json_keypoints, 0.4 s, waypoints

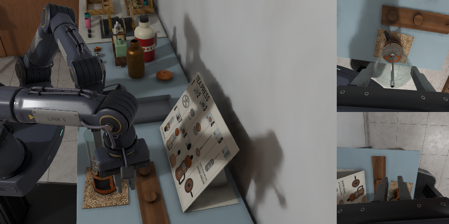R 536 -403 299, 0 0 -100, -92 -39 0, 20. L 409 -175 244, 0 0 -100, 32 -95 0, 80. Base. Camera 657 -877 912, -4 78 -63, 100 6 1
{"right": {"points": [536.8, -402.7, 418.9, 554.9, -395.0, 298.9, 517.7, -410.5, 299.0]}, "left": {"points": [409.6, -175.7, 364.4, 425.3, -222.5, 244.2, 393.2, -128.2, 244.6]}, "base": [0.0, 0.0, 0.000]}

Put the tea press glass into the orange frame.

{"right": {"points": [537.0, -402.8, 418.7, 555.0, -395.1, 298.6, 517.9, -410.6, 298.8]}, "left": {"points": [409.3, -175.2, 318.3, 424.0, -219.2, 198.1, 393.8, -130.2, 198.5]}}
